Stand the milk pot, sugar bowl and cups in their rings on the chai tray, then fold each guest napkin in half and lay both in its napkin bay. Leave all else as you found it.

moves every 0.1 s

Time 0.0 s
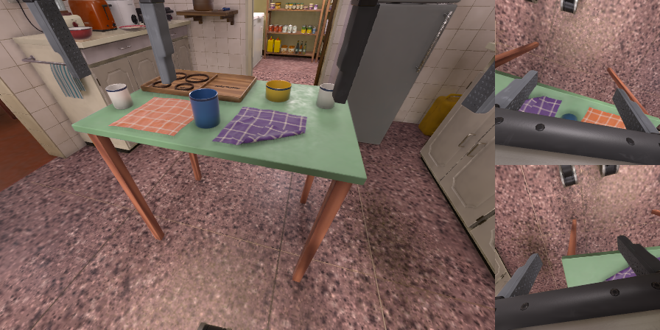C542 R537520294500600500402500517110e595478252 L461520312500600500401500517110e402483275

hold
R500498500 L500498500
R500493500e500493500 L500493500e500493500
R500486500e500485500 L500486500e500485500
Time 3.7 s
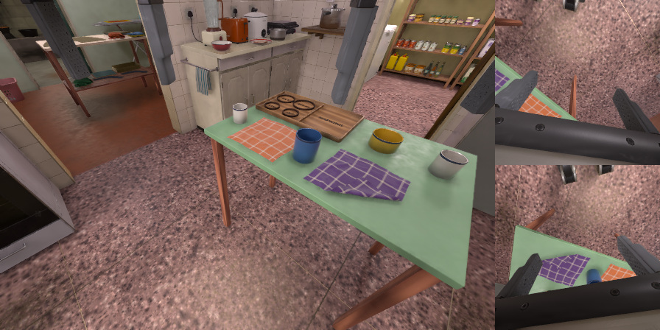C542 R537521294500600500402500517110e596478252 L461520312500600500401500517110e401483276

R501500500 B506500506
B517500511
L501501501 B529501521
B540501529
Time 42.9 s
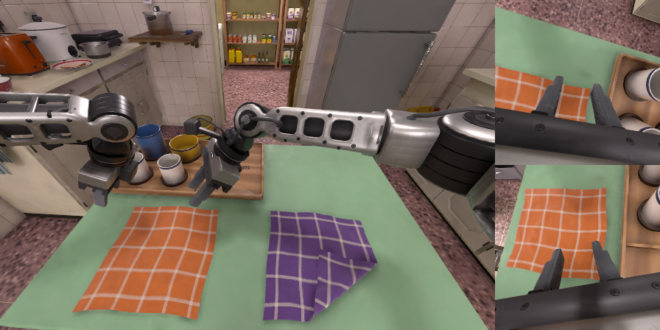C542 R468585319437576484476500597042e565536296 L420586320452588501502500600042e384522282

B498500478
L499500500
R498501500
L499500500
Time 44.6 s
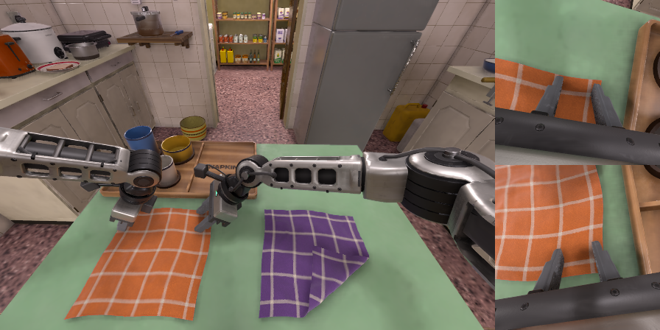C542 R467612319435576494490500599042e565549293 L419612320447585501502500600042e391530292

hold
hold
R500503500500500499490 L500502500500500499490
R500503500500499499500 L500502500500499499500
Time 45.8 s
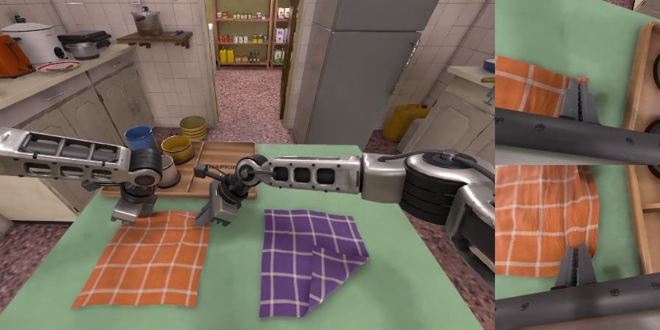C542 R467611318436576491487500599005e565549293 L420612320447585500499500600002e392530293

R501503501500499499500 L499502499499499500500
R501501501 L499500499
R501499501 L499498499500499500500
R500495501500499499500 L499494500
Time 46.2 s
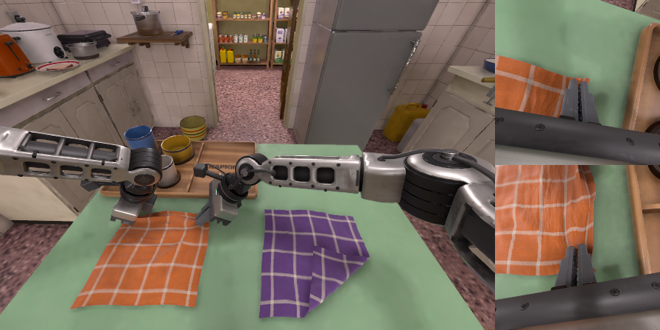C542 R468611318436576491486500599004e565549293 L420611319448585499498500600002e392530292

R500492500500499500495 L500491500500499500500
R500493500 L500494500
hold
hold
hold
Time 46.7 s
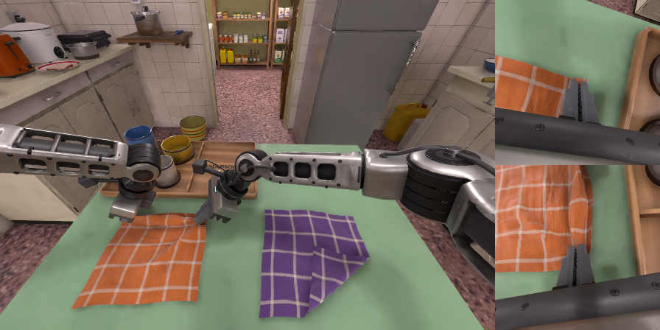C542 R467609318436576490485500599002e565548293 L420609320448585499497500600002e391529292

hold
hold
R501489500500502499500 L500488500500502500500
R501476500501504499500 L500475500500504500500
R501464502501504499500 L500463501500503500500
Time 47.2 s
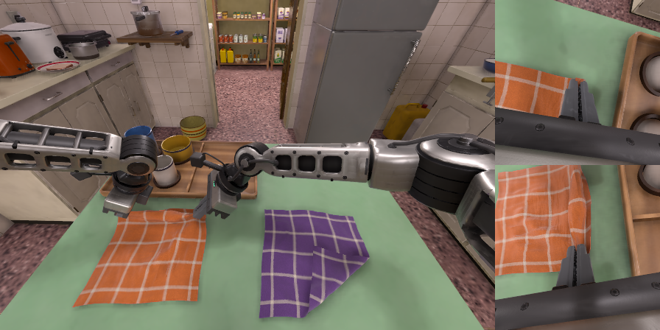C542 R468602318436577493489500599002e566544294 L420602320448585500501500600002e390528290

R501456503500503500500 L501456503500502500500
R502451503 L502452503e496481492
R502449502 L502450503
R502448503e503471499 L502449503
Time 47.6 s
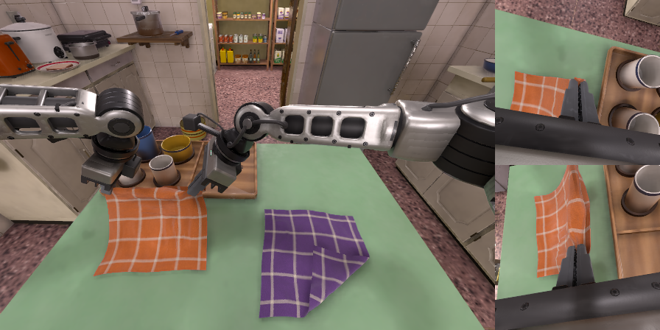C542 R468580319436577494491500600002e569532294 L421580321448586501502500600002e387520286

R502449503e502470498 L501449503
R502450503 L501450504e504476496
R502453503 L502453504e507469495
R502462503 L502462503e506474495
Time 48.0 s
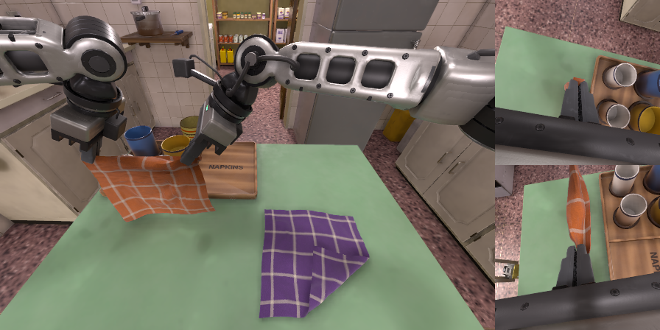C542 R469559321436577494491500600002e569520293 L422559322448586501502500600002e389510284

R501473502 L501473501e504483496
R500486501 L500486501
hold
hold
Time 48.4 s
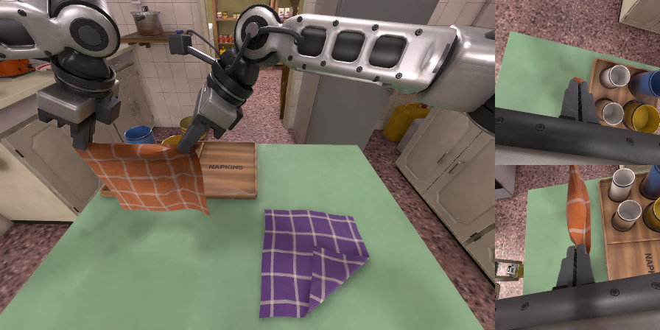C542 R469554321436577494490500600002e569517292 L422554323448585501502500600002e390505283

hold
hold
hold
hold
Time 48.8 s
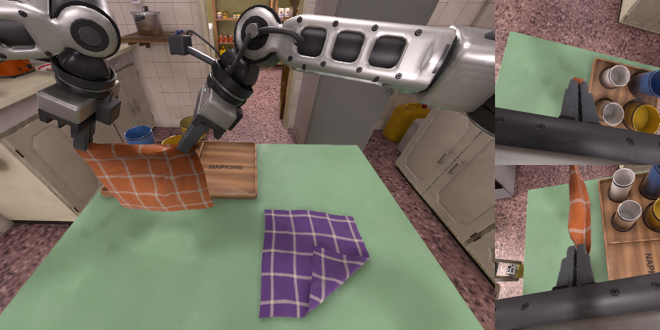C542 R469554321436577494490500600002e569517292 L422554323448585501502500600002e390506283

hold
hold
hold
hold
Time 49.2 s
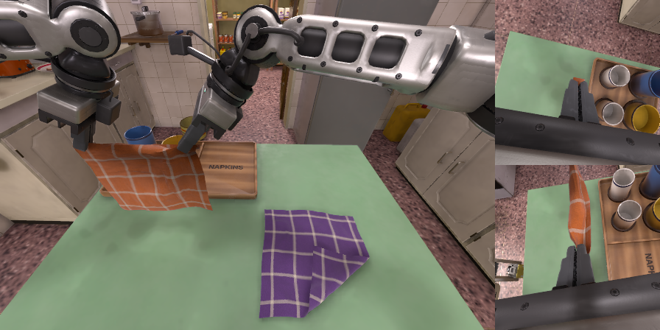C542 R469554321436577494490500600002e569517292 L422554323448585501502500600002e390506283

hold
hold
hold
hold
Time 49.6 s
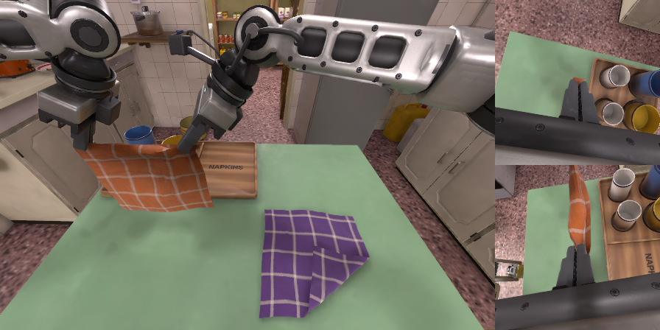C542 R469554321436577494490500600002e569517292 L422554323448585501502500600002e390506283

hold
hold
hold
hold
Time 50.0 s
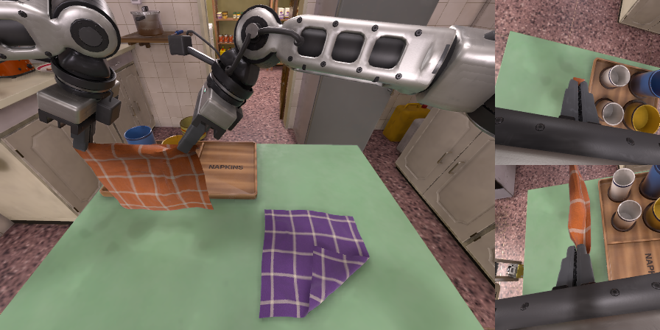C542 R469554321436577494490500600002e569517292 L422554323448585501502500600002e390506283

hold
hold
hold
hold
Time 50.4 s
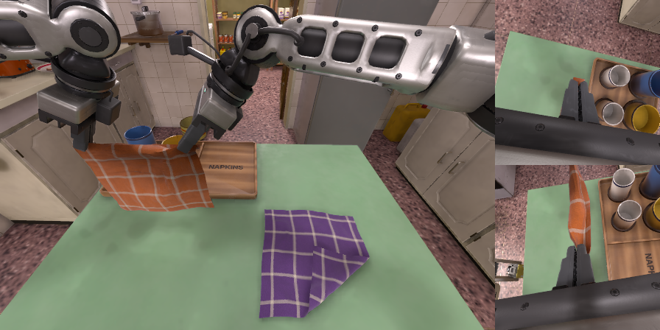C542 R469554321436577494490500600002e569517292 L422554323448585501502500600002e390506283

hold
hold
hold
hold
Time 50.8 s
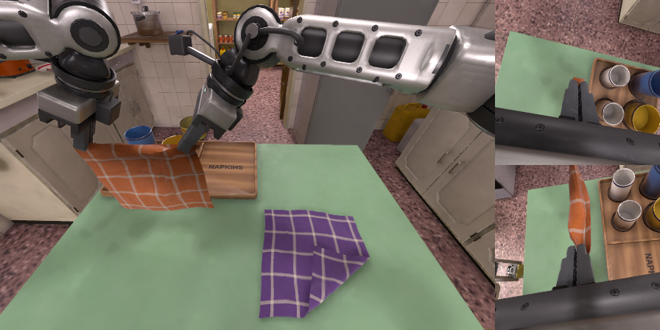C542 R469554321436577494490500600002e569517292 L422554323448585501502500600002e390506283

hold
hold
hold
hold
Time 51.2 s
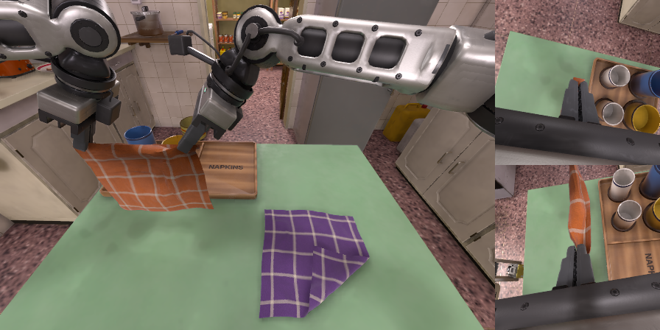C542 R469554321436577494490500600002e569517292 L422554323448585501502500600002e390506283

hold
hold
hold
R502500500 L501500501500501500500
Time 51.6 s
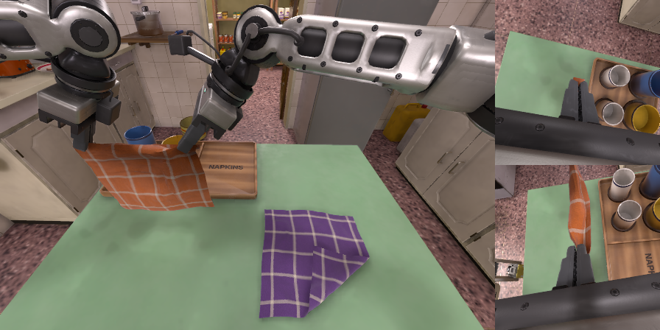C542 R469554321436577494490500600002e569517292 L422554323448585501502500600002e390506283

R511500501500504500500 L511500507500504500500
R522501503500508500500 L523500515500508501500
R533502504500512501500 L535499522500512501500
R538503504500514501500 L542499527501514501500
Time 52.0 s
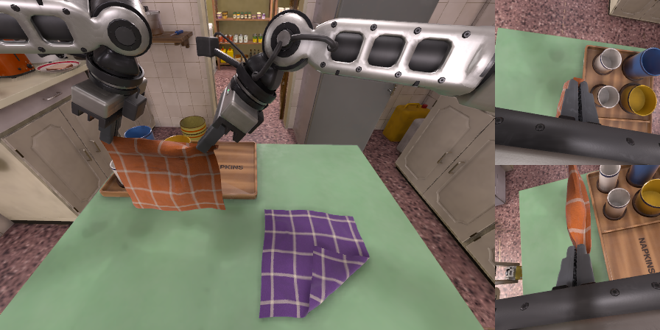C542 R480555322435576503504500600002e578516290 L433554330448585508516500599002e397502289

R539503504500515501500 L544500529501515501500e538488524
R539502505499515501500 L545500529501516501500e539490522
R537501505499515501500 L545500529501516501500e538494520
R536501505500516500500 L545500529500516501500e538497518
